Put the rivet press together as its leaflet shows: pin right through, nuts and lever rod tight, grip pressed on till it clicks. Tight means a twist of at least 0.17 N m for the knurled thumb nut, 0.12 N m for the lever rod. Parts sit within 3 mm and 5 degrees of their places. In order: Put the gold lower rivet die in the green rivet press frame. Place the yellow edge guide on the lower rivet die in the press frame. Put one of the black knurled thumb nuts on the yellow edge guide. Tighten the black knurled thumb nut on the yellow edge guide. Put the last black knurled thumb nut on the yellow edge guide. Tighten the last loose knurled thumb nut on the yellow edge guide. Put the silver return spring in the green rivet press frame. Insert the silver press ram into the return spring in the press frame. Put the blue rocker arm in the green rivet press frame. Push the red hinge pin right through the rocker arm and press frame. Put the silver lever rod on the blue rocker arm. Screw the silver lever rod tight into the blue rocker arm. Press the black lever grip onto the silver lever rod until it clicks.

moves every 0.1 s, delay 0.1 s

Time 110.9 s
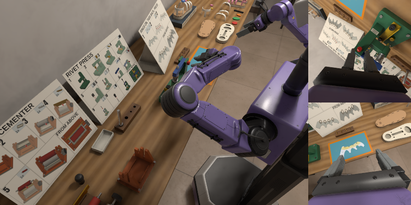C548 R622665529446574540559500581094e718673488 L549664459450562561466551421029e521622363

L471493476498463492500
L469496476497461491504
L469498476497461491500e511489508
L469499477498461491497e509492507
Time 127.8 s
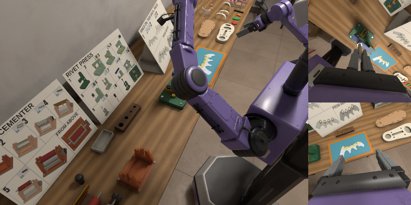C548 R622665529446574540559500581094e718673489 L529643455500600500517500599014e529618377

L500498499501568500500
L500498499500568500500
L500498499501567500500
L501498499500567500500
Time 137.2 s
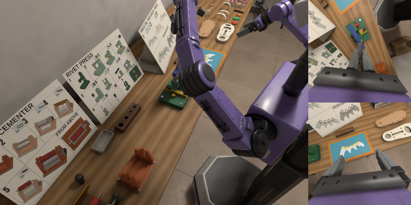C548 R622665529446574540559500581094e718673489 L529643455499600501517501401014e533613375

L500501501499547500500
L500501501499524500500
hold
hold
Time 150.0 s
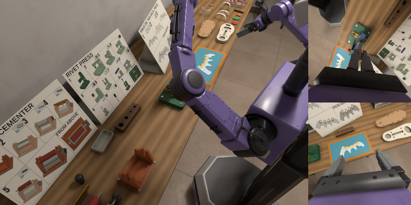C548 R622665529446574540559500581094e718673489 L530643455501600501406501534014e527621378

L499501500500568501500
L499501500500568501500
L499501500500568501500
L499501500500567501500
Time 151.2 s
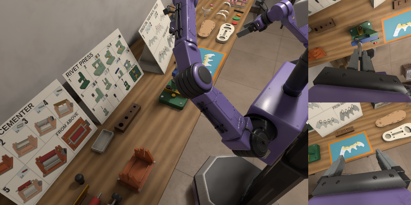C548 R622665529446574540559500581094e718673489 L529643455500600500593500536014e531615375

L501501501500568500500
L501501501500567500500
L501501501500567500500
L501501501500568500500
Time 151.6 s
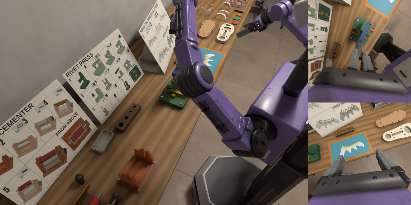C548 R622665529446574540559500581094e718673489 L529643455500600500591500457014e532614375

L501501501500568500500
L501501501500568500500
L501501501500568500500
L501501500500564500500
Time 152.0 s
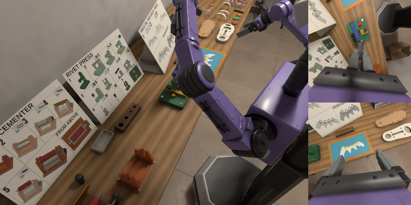C548 R622665529446574540559500581094e718673489 L529643455500600501532501405014e533613375

L501501500500546500500
L500501500500524500500
hold
hold
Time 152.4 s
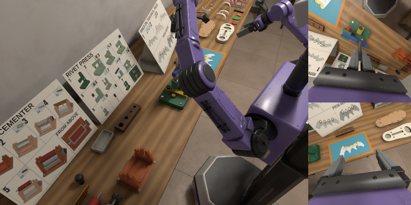C548 R622665529446574540559500581094e718673489 L529643455500600501483501402013e533613375

hold
L500500500500500500514
hold
hold
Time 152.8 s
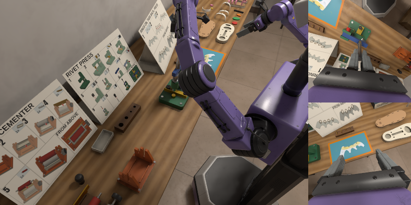C548 R622665529446574540559500581094e718673489 L529644455500600501482501402028e533613375

hold
L500498500
L500488500
L500475500
L500461499
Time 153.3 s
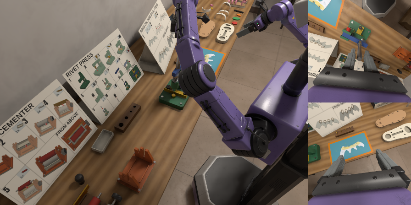C548 R622665529446574540559500581094e718673489 L529642455500600501482501402028e535612375

L498457496500498500500
L488470484501489499500
L475490469501479497500
L465510458501471496500
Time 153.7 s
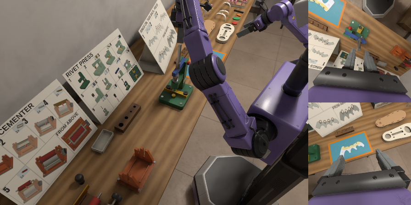C548 R623665529446574540559500581094e718673489 L528629453500600501489501401028e539608374

L461521453501468495523
L462526453501468495500
L464527455501468496500e469523450
L464528455501468496500
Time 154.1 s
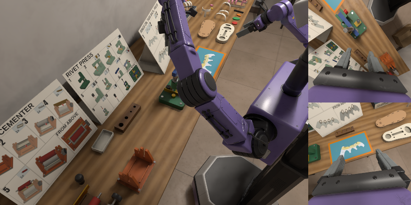C548 R622665529446574540559500581094e718673489 L514636437505600504526502403051e527613357

L462528455501468496500
L462528455502468496500
L462528455502468496500
L463528455502468497500
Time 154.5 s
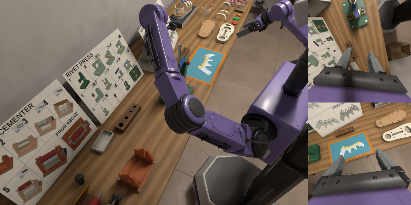C548 R622665529446574540559500581094e718673489 L501646422508599509561502421051e520623340

L462528455503469497500
L462527456503469498500
L461527456504469498500
L461527456503468499500
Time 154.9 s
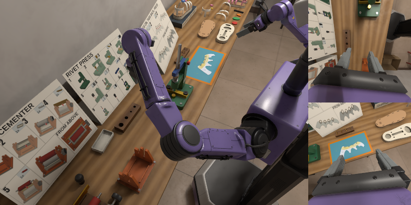C548 R622665529446574540559500581094e718673489 L488655406507599515586502449051e519633326

L461528456504468499500
L461528455504468499500
L461528455504468499500
L460528455504468499500
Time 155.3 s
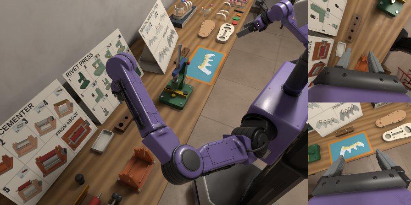C548 R622665529446574540559500581094e718673489 L474665391501598522599502485051e520643315

L460527455504468500500
L460527455503468501500
L460528454503468501500
L460528454503469502500
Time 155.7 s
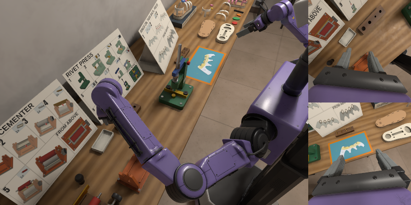C548 R622665529446574540559500581094e718673489 L460675375492596525597501524051e523651308

L459528454504469503500
L459527454503468503500
L459527454503468503500
L460527454503468503500
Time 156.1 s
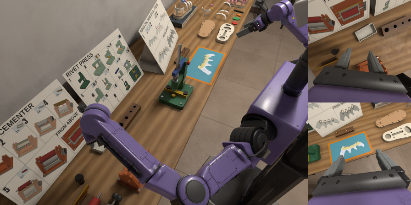C548 R622665529446574540559500581094e718673489 L446684359481595524581502558051e525656304

L461528455503469503500
L463530459503472503500
L467532465502476503500
L476533478502484503500
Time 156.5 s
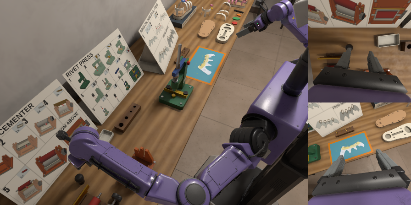C548 R622665529446574540559500581094e718673489 L433695344471594519555500583051e525658303

L485531490501491502500
L493522498
L497511500
hold
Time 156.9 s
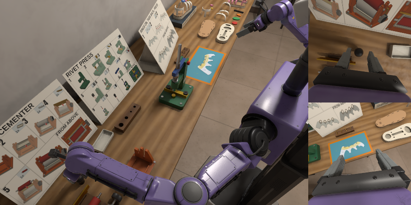C548 R622665529446574540559500581094e718673489 L427705340467593517545500589051e525659304

hold
hold
L499506501
L498512502
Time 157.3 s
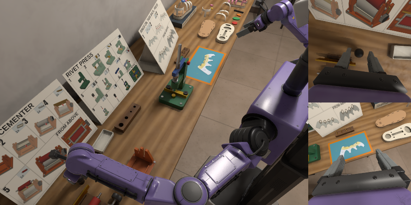C548 R622665529446574540559500581094e718673489 L427705340467593517546500589051e525659304

L498519502
L497521502
L497521502
L498519501
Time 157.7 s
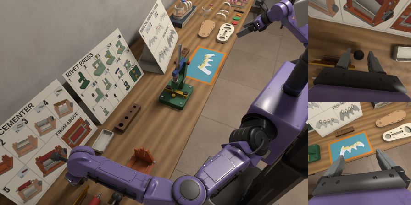C548 R622665529446574540559500581094e718673489 L426712341467593517546500589051e524659305

L499512501500500501500
hold
hold
L500500500500500500472
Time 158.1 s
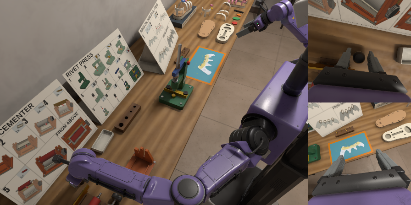C548 R622665529446574540559500581094e718673489 L426715341466593517546501589051e524659305

hold
hold
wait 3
L500487500
L500472500
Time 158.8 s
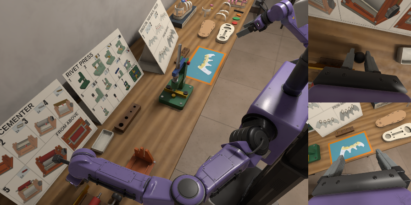C548 R622665529446574540559500581094e718673489 L426715341466593517546501589032e524659305

L501454501
L503446504
L509444511500501500500
L516446520500503500500
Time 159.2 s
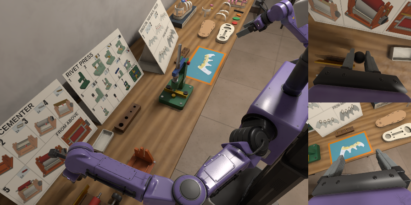C548 R622665529446574540559500581094e718673489 L426700342466592517546501589032e524657305

L526453530499504500500
L533459538499505499500
L539466544500506499500
L540470546500506499500
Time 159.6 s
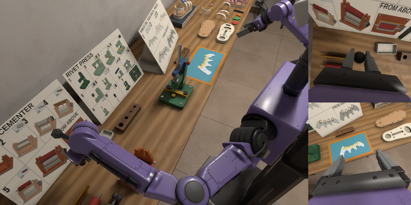C548 R622665529446574540559500581094e718673489 L435684352467593518550501587032e525656304

L541472547500506500500
L541473547500506500500
L542473548500507499500
L542473548500507499500
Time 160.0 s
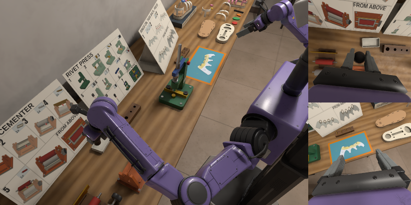C548 R622665529446574540559500581094e718673489 L449674368467592520556502583032e525653305

L542473548500507499500e494486511
L542473548500506500500
L542474547501506499500
L542473547501506499500
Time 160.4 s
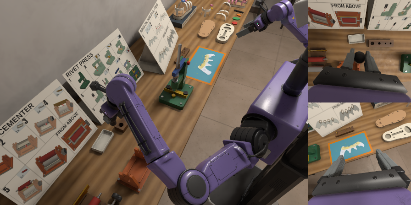C548 R622665529446574540559500581094e718673489 L464665384469593522562502579032e523648309

L542473547501507499500
L542473548500507500500
L541473547500506500500
L541473547500506500500
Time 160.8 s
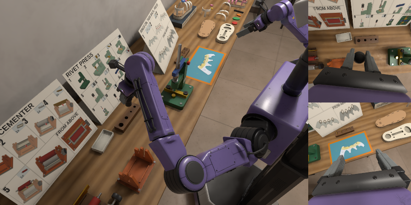C548 R622665529446574540559500581094e718673489 L478656400472593525568501574032e521639317

L541472547500506500500
L541473547501507500500
L541473547501507500500
L541473547501506499500e500476538
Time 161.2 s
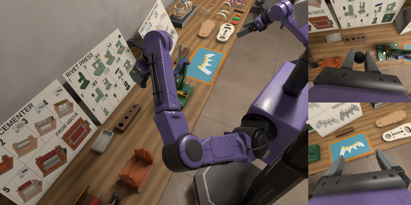C548 R622665529446574540559500581094e718673489 L492646416473593527573501569032e520629328

L541473546500506499500
L541473547500506500500
L541473546500506500500
L541473547501506500500
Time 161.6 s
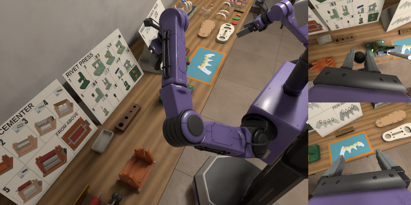C548 R622665529446574540559500581094e718673489 L507637432476593528578501563032e522620343

L541473546501506500500
L539475545501506500500
L536479540501506500500
L531486534501505500500
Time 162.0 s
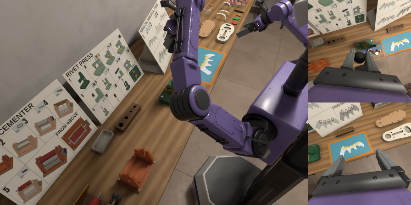C548 R622665529446574540559500581094e718673489 L521628448478593530582501558032e528612358

L522499524
L514510516501502500500
L506512508
hold
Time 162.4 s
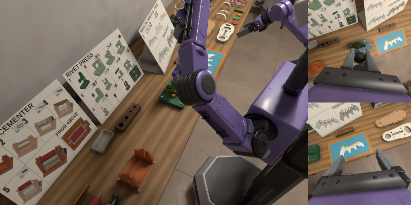C548 R622665529446574540559500581094e718673489 L528628457479593531584501554032e530612364

hold
hold
hold
L499501500
L498503500
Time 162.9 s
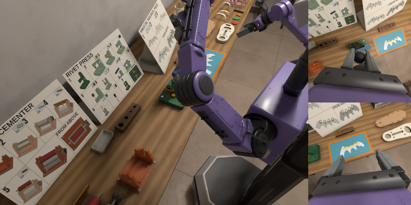C548 R622665529446574540559500581094e718673489 L529629457479593532584500554032e530612364

L497505500499500500500
L498505500
L499505500
L500505500
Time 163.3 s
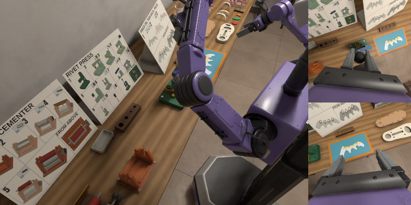C548 R622665529446574540559500581094e718673489 L528630457479593531584501554032e529613364

L500506499
L500506499
L500507499
L500507500
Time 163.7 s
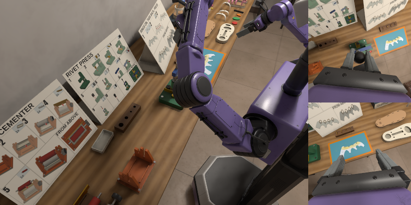C548 R622665529446574540559500581094e718673488 L528632457479593531584501554032e528614363

L499507500
L499506500
L500506500
L500506499
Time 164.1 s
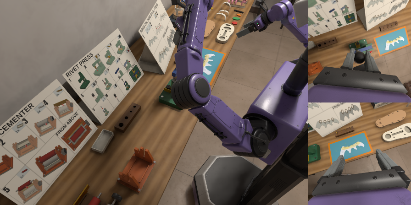C548 R622665529446574540559500581094e718673489 L528635457479593531584501554032e527615363

L500506499
L500507499
L499507500
L499507500
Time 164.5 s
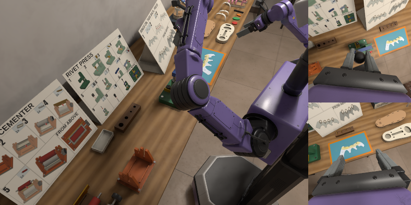C548 R622665529446574540559500581094e718673488 L528635457479592532584500554032e526615362

L499500500500500500500
L499500500499500500500
hold
L499501500
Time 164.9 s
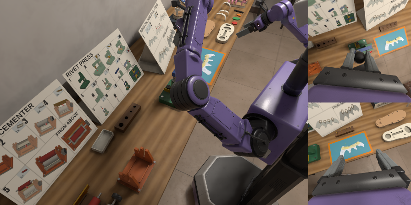C548 R622665529446574540559500581094e718673489 L528635457480593532584499554032e526615363

hold
hold
L500501499499499501500
L500500499499498500500
L501499499
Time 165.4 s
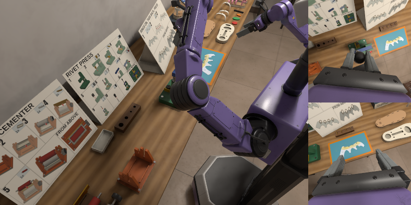C548 R622665529446574540559500581094e718673489 L528635457480593532584500555032e527615362

L500498499
L500497499499499501500
hold
hold
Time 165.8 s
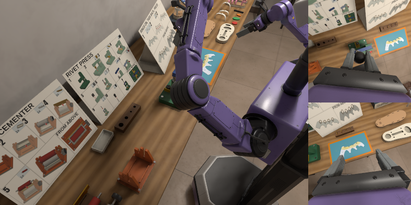C548 R622665529446574540559500581094e718673489 L528635457479593531583500556032e527615363

L500498499
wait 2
L500500499
L500501499500500500516
hold
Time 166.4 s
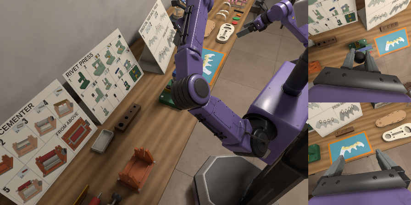C548 R622665529446574540559500581094e718673489 L528635457479593531583500556049e527615363

hold
hold
L501499499
L503489496
L506477492
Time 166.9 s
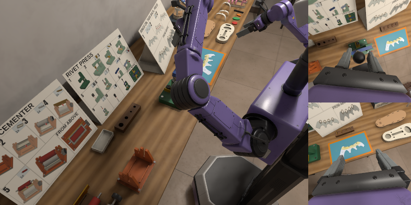C548 R622665529446574540559500581094e718673489 L528635457479593531583500556048e527614363

L508463488
L510455486
L511447484
L511444483
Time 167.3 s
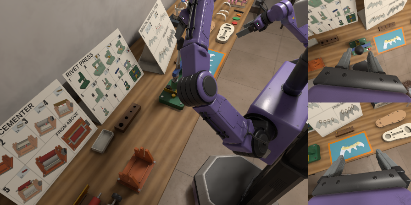C548 R622665529446574540559500581094e718673489 L531620452479593531583500556048e533608362

L511449484
L510458486
L506475491
L503488496
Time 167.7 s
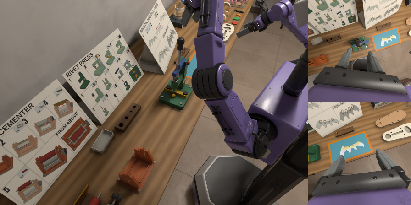C548 R622665529446574540559500581094e718673489 L535605447479593531583500556048e541602361

hold
hold
hold
hold
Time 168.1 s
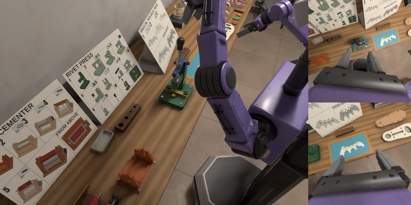C548 R622665529446574540559500581094e718673489 L535604447479593531583500556048e542601362

hold
hold
hold
hold
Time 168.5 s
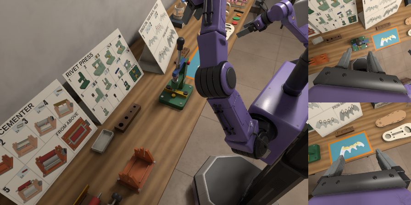C548 R622665529446574540559500581094e718673489 L535604447479593531583500556048e542602362

hold
hold
hold
hold
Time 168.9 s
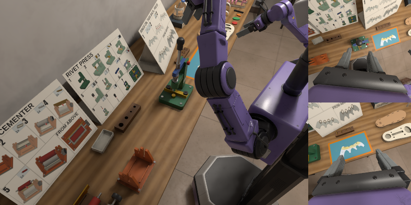C548 R622665529446574540559500581094e718673489 L535604447479593531583500556048e542602362

done
